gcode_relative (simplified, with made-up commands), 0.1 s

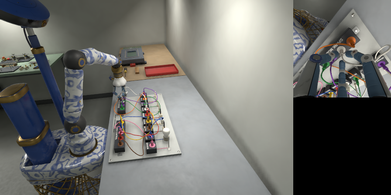R 293 309 93, 0 0 -100, 97 26 1, 22, tips 0 -19 147, 16 9 147, -17 10 147. Base. Camera 413 -753 702, 4 85 -52, 99 -9 -7

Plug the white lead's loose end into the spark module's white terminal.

G91 G1 X-0.3 Y-0.2 Z-0.6 A0.0 B0.0 C0.0 S11.7
M100 (thumb) 0.0 1.3 0.0
M100 (index) -1.0 -0.5 0.0
M100 (middle) 1.3 -0.7 0.0
